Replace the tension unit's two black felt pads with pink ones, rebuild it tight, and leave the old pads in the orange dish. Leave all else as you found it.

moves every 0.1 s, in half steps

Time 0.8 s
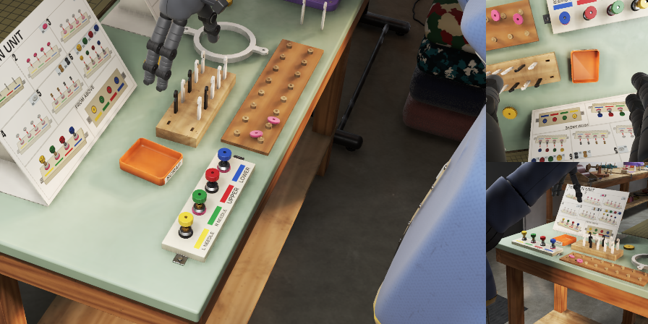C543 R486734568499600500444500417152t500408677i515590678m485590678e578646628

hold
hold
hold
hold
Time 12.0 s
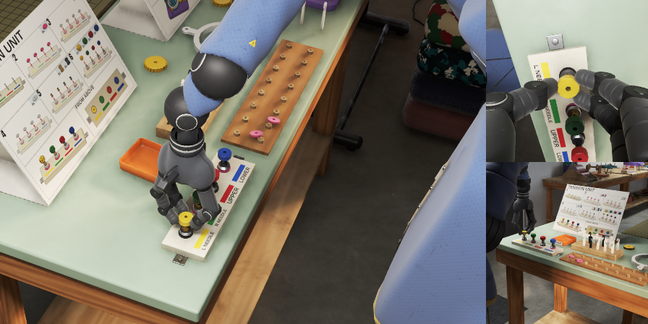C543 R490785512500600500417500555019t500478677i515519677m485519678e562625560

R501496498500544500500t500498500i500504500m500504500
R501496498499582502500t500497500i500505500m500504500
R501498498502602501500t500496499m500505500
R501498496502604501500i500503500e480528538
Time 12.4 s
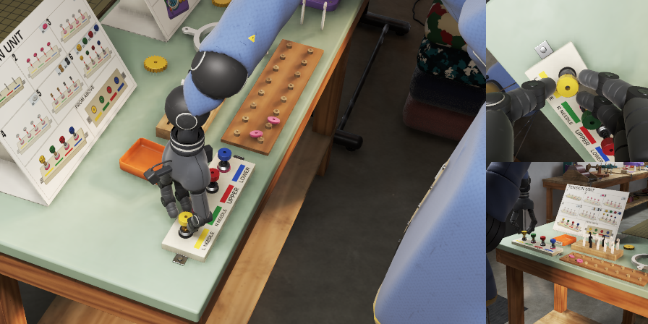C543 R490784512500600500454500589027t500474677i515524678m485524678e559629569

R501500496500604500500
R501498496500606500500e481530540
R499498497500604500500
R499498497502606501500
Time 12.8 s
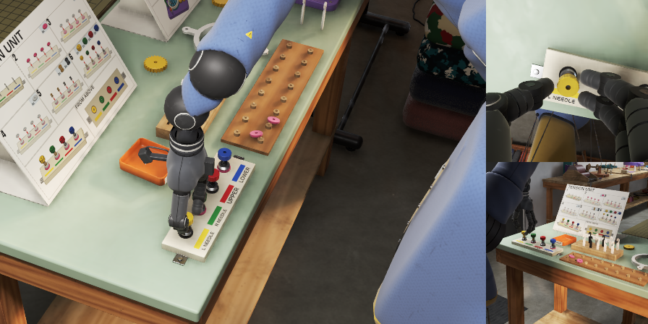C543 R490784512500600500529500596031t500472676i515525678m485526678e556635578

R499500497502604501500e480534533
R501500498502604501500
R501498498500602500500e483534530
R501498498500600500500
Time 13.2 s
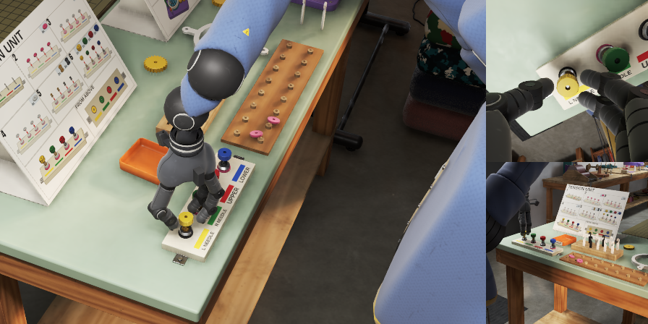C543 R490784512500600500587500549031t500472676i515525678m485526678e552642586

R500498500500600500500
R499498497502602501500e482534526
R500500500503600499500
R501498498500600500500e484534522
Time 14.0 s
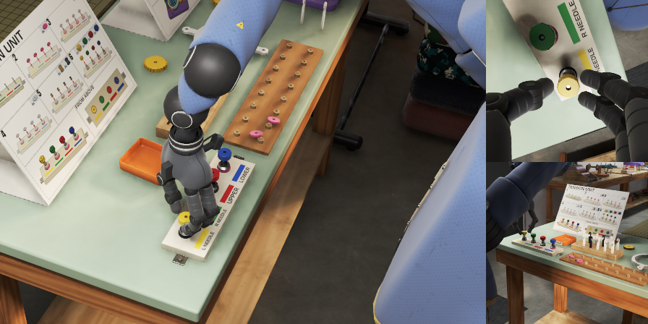C543 R489784512500600500564500423031t500472676i515525678m485526678e546656597

R501498496500588500500e493516508
R501500498500588500500e496512505
R503498499501594498500
R503498499500598500500e488532515
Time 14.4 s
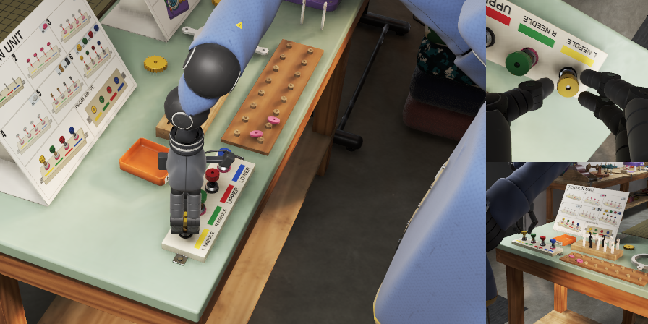C543 R490784512500600500494500400031t500472676i515525678m485526678e545660599

R501498498500600500500
R501500496500600500500e486532514
R501498496500602500500
R501498496502602501500
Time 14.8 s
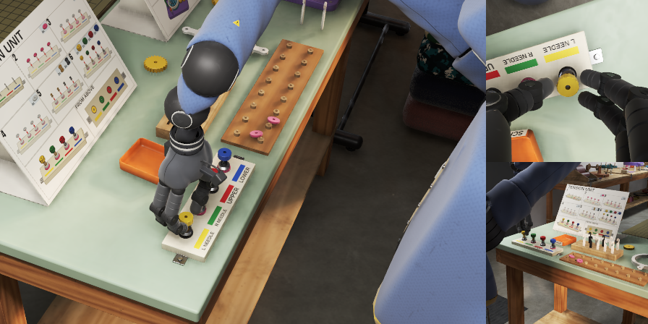C543 R490784512500600500428500431031t500472676i515525678m485526678e542666603

R503500497502588501500e490528509
R501500496500552500500
hold
hold
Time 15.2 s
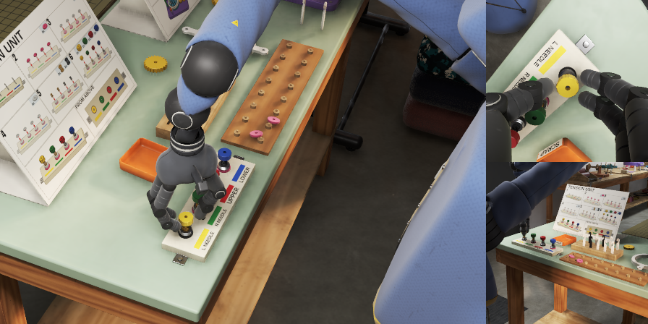C543 R490785512500600500406500466031t500472676i515525678m485526678e541670604

hold
Rt500504500i500496500m500495500e502490494
R503500499e506480489
Rt500504501m500495500e508476488
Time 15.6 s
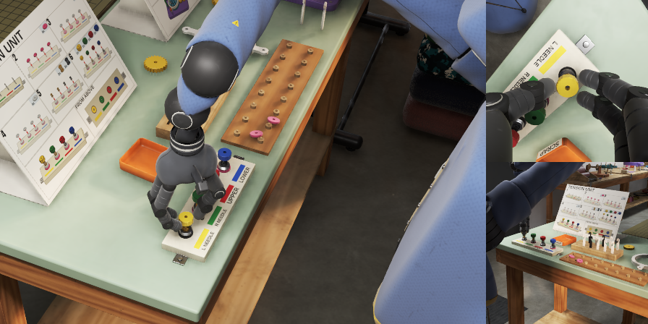C543 R490785512500600500406500466027t500474676i515524678m485524678e542668603

R503500499500498500500t500504501i500496501m500495500e507480487
Rt500505500i500496501m500495500
R501500498t500501499i500496500m500495500
R501502498500498500500t500503499i500498499m500498499
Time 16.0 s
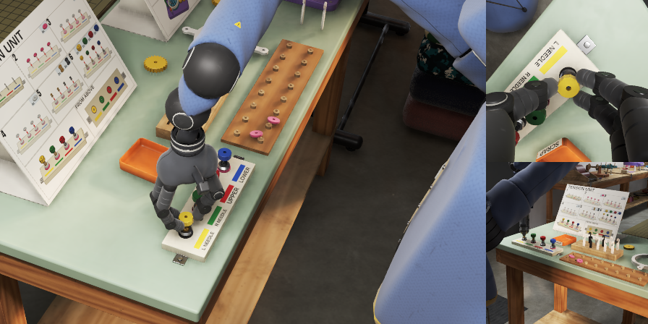C543 R490785512500600500406500465019t500478677i515520679m485519679e543664602

Rt500507497i500496498m500496498
Rt500511497i500494498m500494498
R501500496500492500500t500511496i500493497m500493497
R501498498500458500500
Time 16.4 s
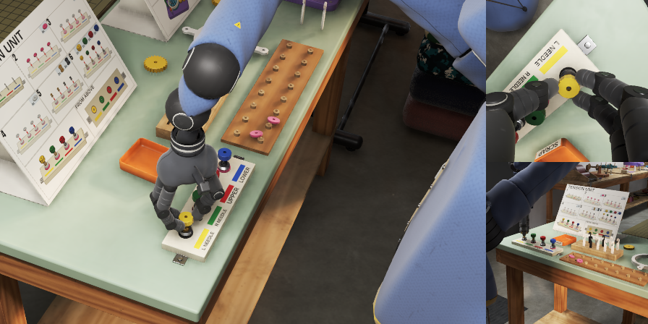C543 R490785512500600500407500463017t500479676i515519678m485518678e543664601

R499498497500422500500e507478487
R499498497500408500500t500509497i500494498m500494498
R499498497500410500500t500510497
R499498497500412500500e503492492
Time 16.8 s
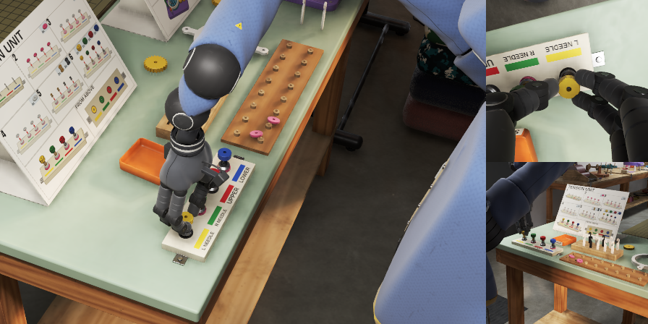C543 R490785513500600500446500416016t500479676i515519677m485517677e545660599

R499498497500410500500i500494498
R499498497500404500500
R499498496500400500500e510470478
R499498496500398500500
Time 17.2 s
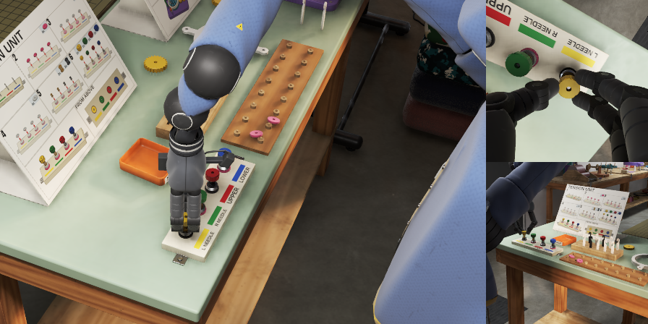C543 R490785513500600500512500401016t500480676i515519677m485517677e546655596

R499498496500400500500
R499498496500400500500e511470476
R501498496500398500500
R502498494500400500500e514468473
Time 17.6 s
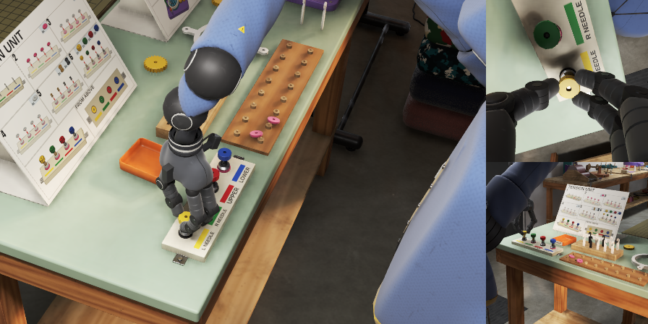C543 R489785512500600500576500436016t500479677i515519677m485517677e549648591

R501498496500400500500
R502498494500398500500e515470471
R504498495500398500500
R503498497500396500500e514470467
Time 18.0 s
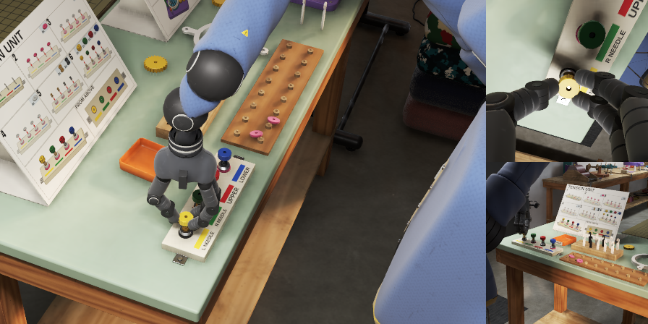C543 R489785512500600501600500504016t500479677i515519677m485517677e552641584

R503498497499396497500
R503498497498396499500e515470465
R503498497500396500500
R503498497500396500500
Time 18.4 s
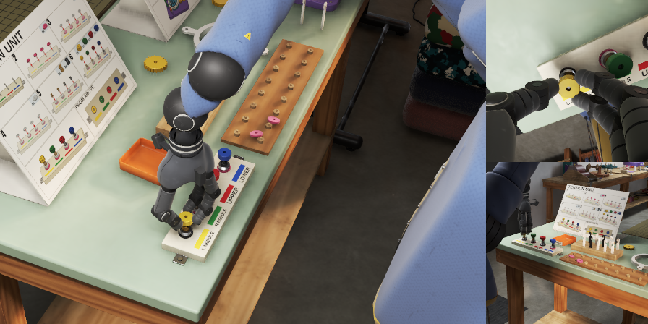C543 R489785512500600500569500573016t500480677i515519677m485517677e556634576

R503498499500394500500
R503498499500394500500e517474459
R503498499500394500500
R503496499500394500500e516474455
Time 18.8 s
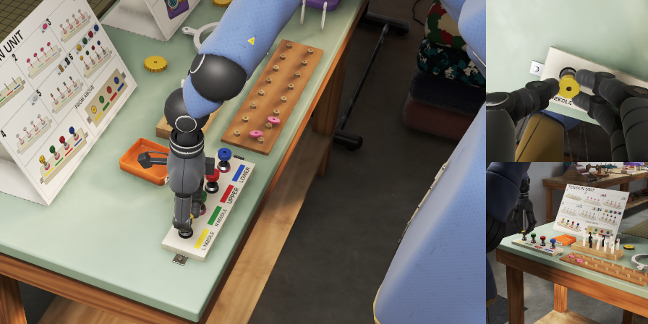C543 R490785511500600501508499600016t500480677i515519677m485517677e560628567

R502498501498396499500
R502498501500400500500e514480456
R502496501500408500500
R500498500500418500500e505494479
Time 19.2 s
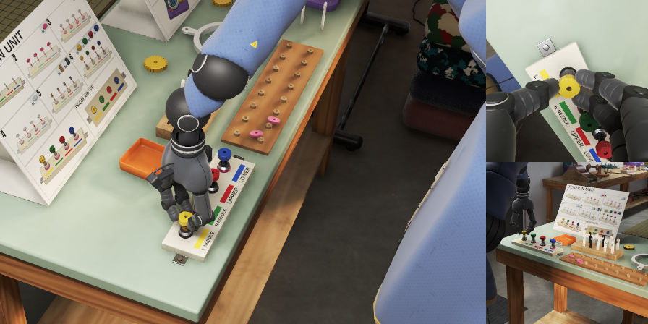C543 R490785512500600501432500573016t500480677i515519677m485517678e563623557

R500498500500446500500
R500498500500478500500
hold
hold
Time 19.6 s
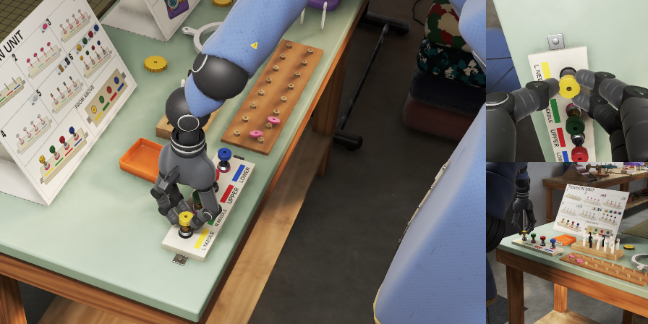C543 R490785512500600501416500554016t500480677i515519677m485517678e564623556

Rt500505498i500496499m500496499e492508516
R499498497500502500500t500501500i500499500m500499500e489512526
R499496497t500499500i500501500m500501500e490512528
R501496498500508500500t500498500i500503500m500503500e490514528
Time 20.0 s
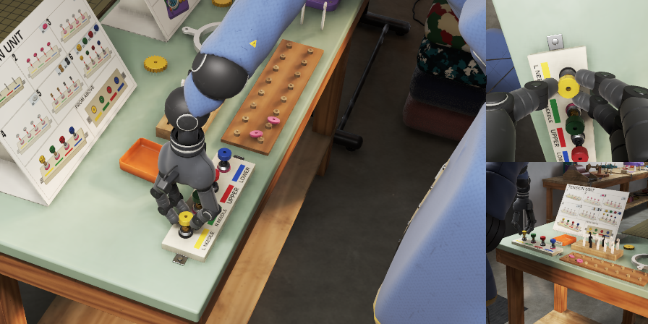C543 R490785512500600500417500555018t500478677i515519678m485518678e562624560

R501496498500544500500t500497500i500505500m500504500
R501496498500584500500t500495499i500506500m500506500
R499498496502602501500t500495499
R501500496502604501500t500497499m500504500e480528539
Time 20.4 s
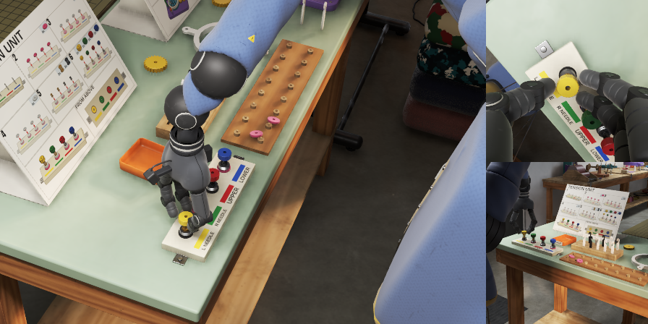C543 R490784512500600500445500584027t500474677i515524678m485523678e559629569

R501500496502606501500t500499500
R501498498500606500500
R499500497500604500500e480532539
R498498499502604501500
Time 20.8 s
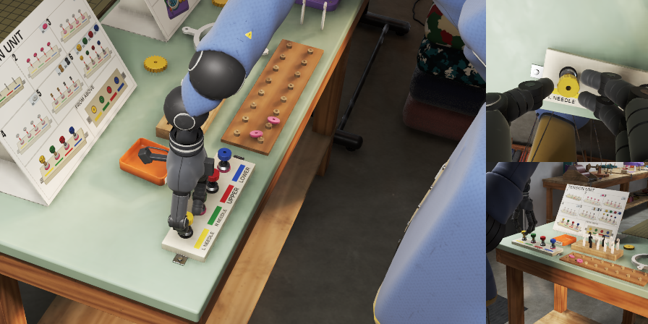C543 R490785512500600500529500596031t500472676i515526678m485526678e555635578

R499498496502604501500
R501498498500604500500e481536536
R500498500500600500500
R500498500502600501500
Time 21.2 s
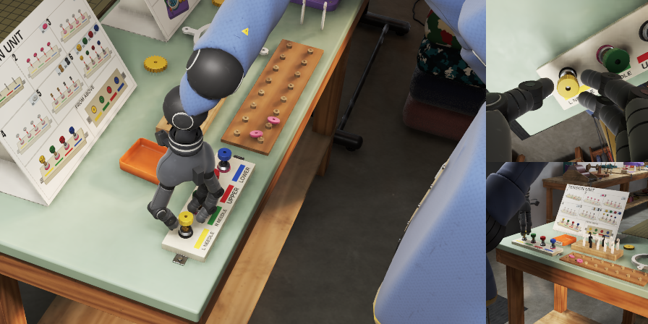C543 R489784512500600500587500550031t500472676i515526678m485526678e552642585

R501500498502602501500e482536527
R501498498502600501500
R501498498500600500500e485534524
R501498498500600500500
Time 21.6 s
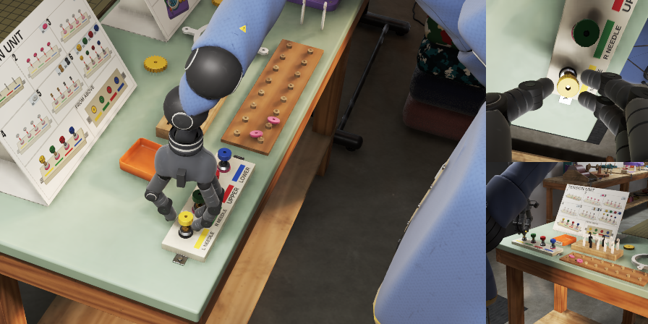C543 R489784512500600500597500477031t500472676i515526678m485526678e549649592

R501500498500600500500
R503500499502600501500e484534522
R503500499503598499500
R501498498500594500500e488530517
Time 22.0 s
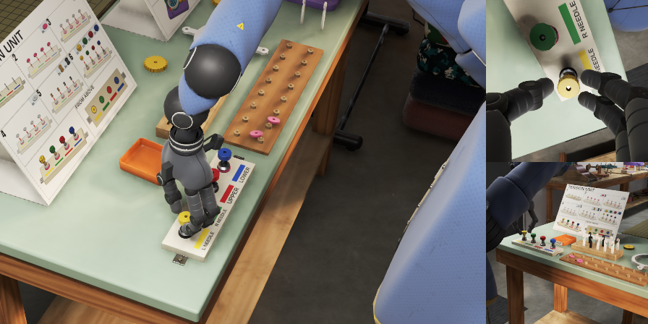C543 R489784512500600500564500424031t500472676i515526678m485526678e546656596

R501498498500590500500e494518511
R503498499500590500500e495512507
R503498497500594500500
R503498499500598500500e488532517
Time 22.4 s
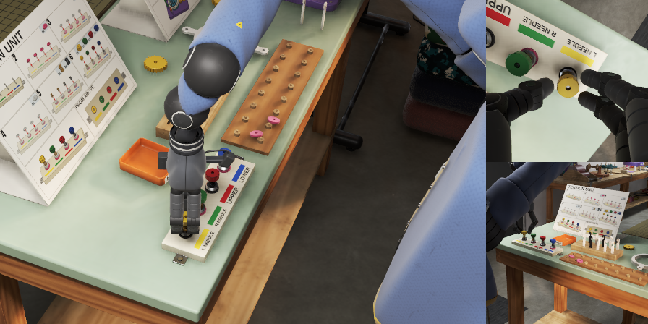C543 R490784512500600500493500400031t500472676i515526678m485526678e545660599

R501498498500600500500
R501500496502600501500e487532512
R503500497502600501500
R504498495500600500500e488532511
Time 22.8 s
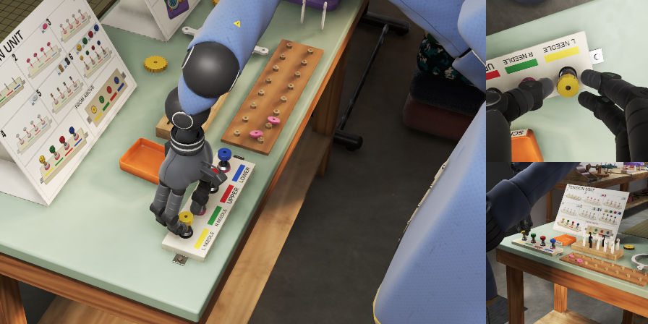C543 R490785512500600500428500431031t500472676i515526678m485526678e542666602

R501498496500588500500
R501498498500552500500
hold
hold
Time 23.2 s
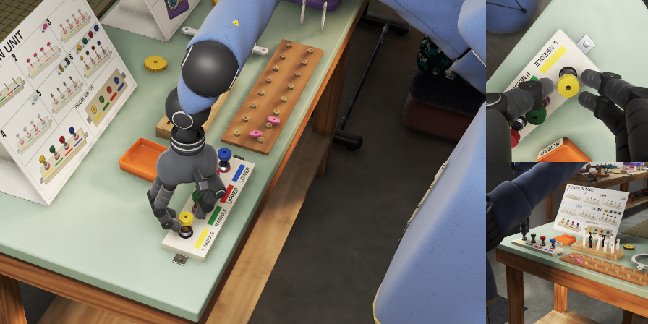C543 R490785512500600500406500466031t500472676i515526678m485526678e541670604

R501498496t500501500m500499500e503488492
R501500496t500504500i500496500m500495500e505478485
Rt500504500e507476486
Rt500504500m500495500e506482489
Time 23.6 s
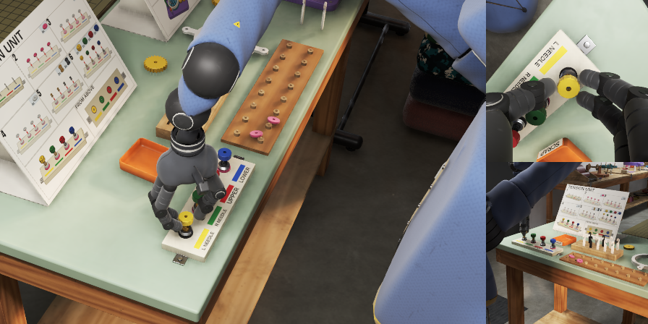C543 R490785512500600500406500465025t500475676i515523678m485522678e542666602

R501498498500498500500t500504500i500496500m500495500e504490495
R501502498t500504500m500495500
Rt500504500i500496500m500495500
Rt500499500i500496500m500499500
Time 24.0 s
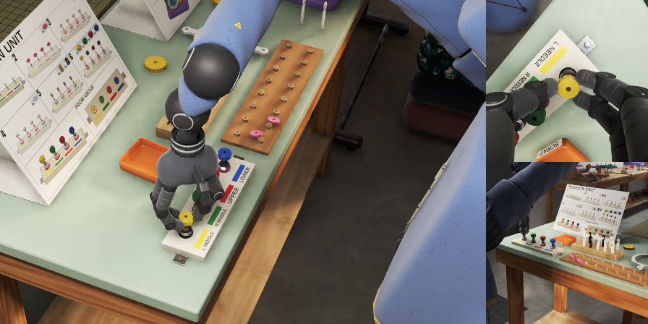C543 R490785512500600500406500465018t500478677i515520678m485518678e543664601

R501498498500498500500i500496501m500501500
R501498498500492500500t500502499i500501500m500498499
R501498498500458500500t500506498i500499499m500495498
R501500498500422500500t500509498i500496498m500493498e507478487
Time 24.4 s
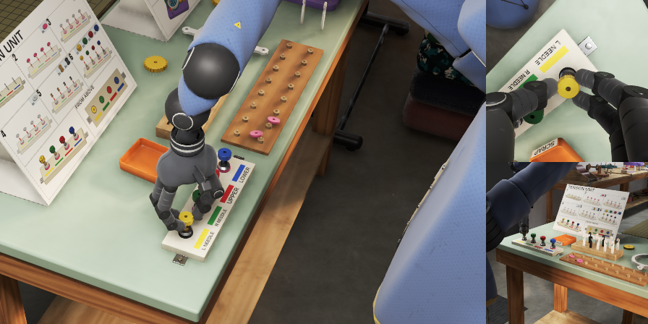C543 R490785512500600500412500453017t500478676i515519678m485517678e543664601

R499498497500406500500t500508498i500494498
R499498497500410500500t500508498i500494498m500493498
R499498497500412500500t500510497i500494498m500492498e502492494
R499498497500408500500
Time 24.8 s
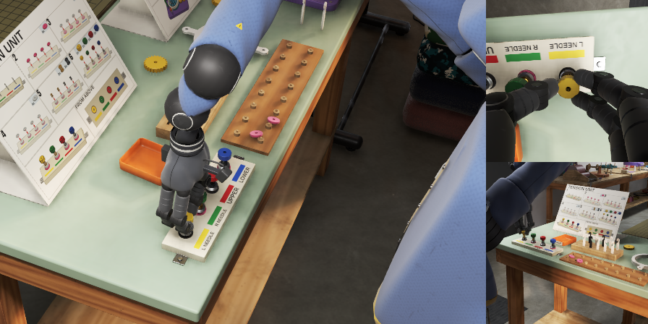C543 R490785512500600500460500408015t500479677i515517678m485516678e545659598

R499498497500404500500t500510496
R499498496500402500500e512472479
R499498496500400500500
R499498496500400500500e512468477
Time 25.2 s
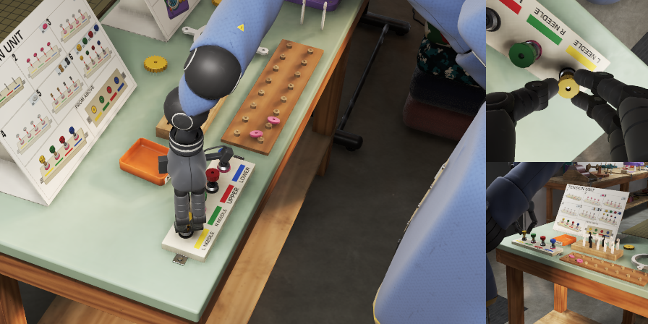C543 R490785512500600500531500405015t500479676i515517678m485516678e547653594

R499498496500400500500
R501498496500400500500
R501498496500400500500e512470472
R501498496500398500500
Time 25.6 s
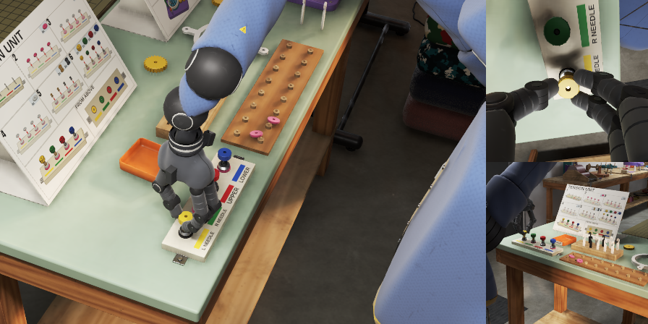C543 R489785512500600500582500443015t500479676i515517678m485516678e550646589

R502498494500400500500e513468469
R502498494500398500500
R501498496500396500500
R501498496500394500500e515470465
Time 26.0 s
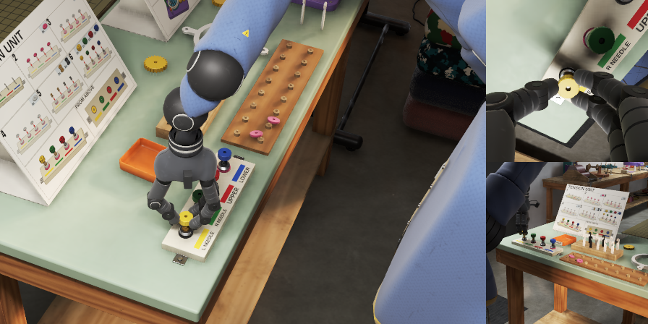C543 R489785512500600500597500523015t500479676i515517678m485516678e553639582

R501498496500396500500
R504498495500396500500e516470461
R503498497500396500500
R503498497500396500500
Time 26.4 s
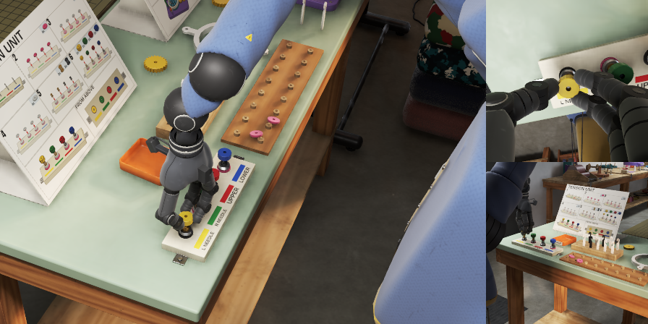C543 R490785512500600501554500584015t500479676i515518678m485516678e557632573

R503496497500394500500e515474459
R503498499498394499500
R503498499498394499500e516476455
R503498499500396500500
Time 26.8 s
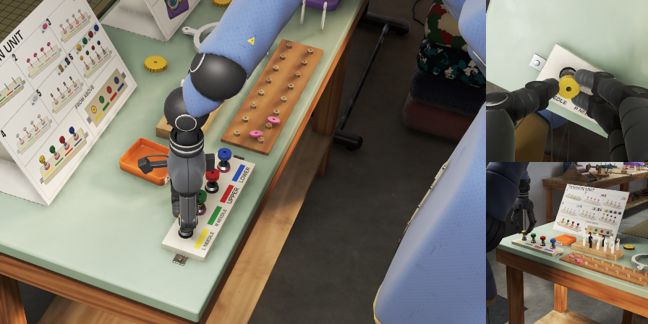C543 R490785512500600500479500598015t500480676i515518678m485517678e561626564

R503496499500400500500
R501496498500408500500
R500498500500418500500e504494482
R501498498500446500500
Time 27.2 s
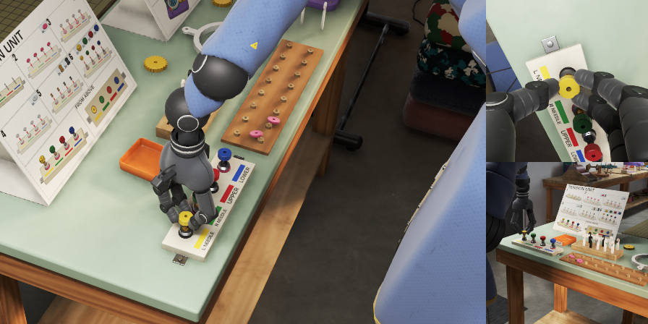C543 R490785512500600501422499563015t500480676i515518678m485517679e563623556

R501498498498478499500
hold
hold
Rt500507498i500496499m500493497e493506513
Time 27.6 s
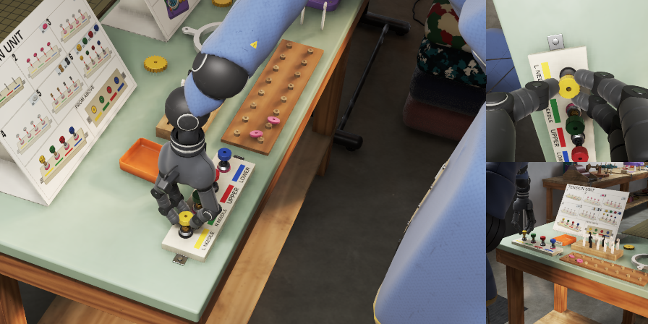C543 R490785512500600500416500555015t500480676i515518678m485517679e564623556

Rt500503499i500498499m500497499e490512522
R501498498500502500500t500499500i500501500m500501500e488514528
R501496498500508500500t500498500i500502500m500502500e488514528
R501496498500544500500t500497500i500503500m500503500e485520535
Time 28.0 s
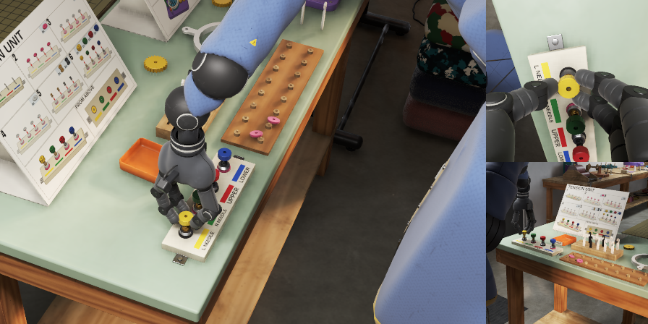C543 R490785512500600500418500557018t500478677i515519678m485518679e562625561

R499498496500582500500t500496500i500504500m500504500
R499498496502602501500t500495500i500506500m500508500
R501500498502606501500t500497500
R501498498502606501500m500504499e481530542
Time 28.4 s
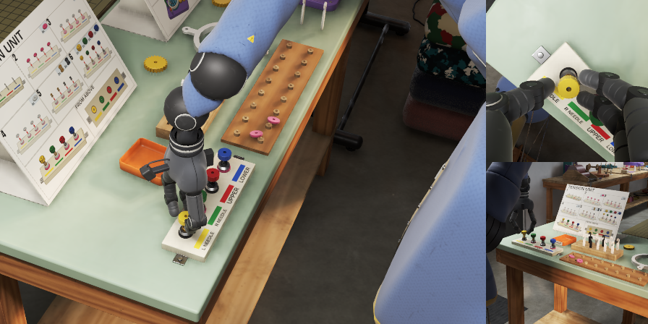C543 R490785512500600500471500596030t500473677i515525678m485525679e558630571

R501498498500604500500
R501498498500606500500e480532538
R499498497502604501500
R499498497502604501500
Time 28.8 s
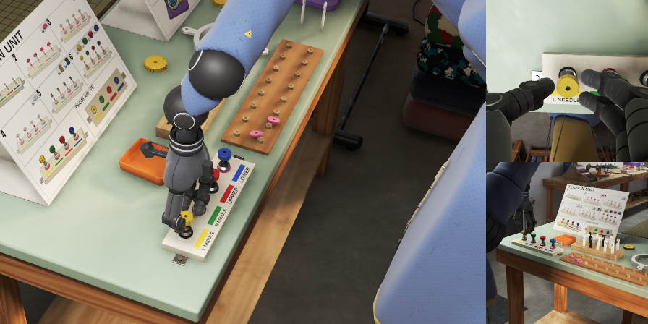C543 R490784512500600500547500588031t500473677i515526678m485526678e555636579

R501500498500602500500e479536535
R501500498500602500500
R499498497502600501500
R499498497502600501500e482534526
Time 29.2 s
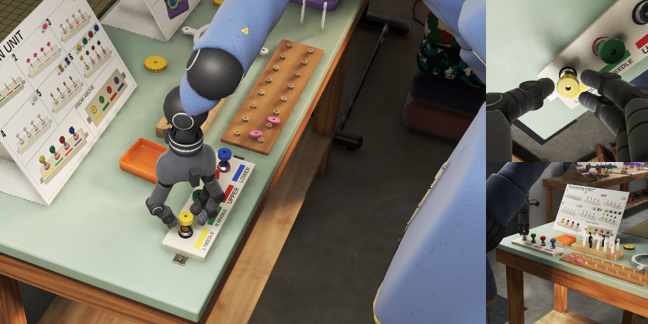C543 R489785512500600500595500532031t500473677i515526678m485526678e551644587

R501498498502600501500
R503500499500600500500e484534526
R501498498500600500500
R502498501500600500500
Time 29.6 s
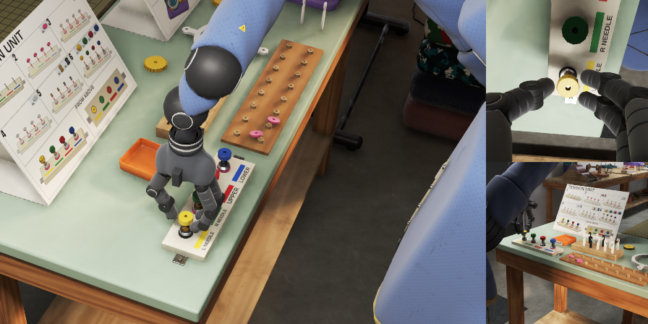C543 R489784512500600500592500460031t500473677i515526678m485526678e548650593

R503500499502600501500e486536522
R503500499503598499500
R501498498501594498500e486530514
R501498498500588500500
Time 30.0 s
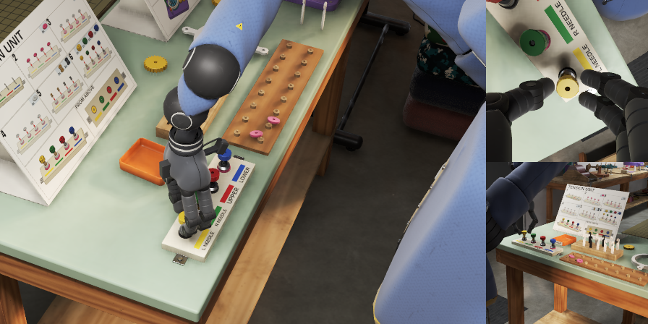C543 R490785512500600500550500413031t500473677i515526678m485526678e546657597

R501498498502588501500e495514509
R503500499502594501500e494514506
R503498497500598500500
R503498497500600500500e489534519
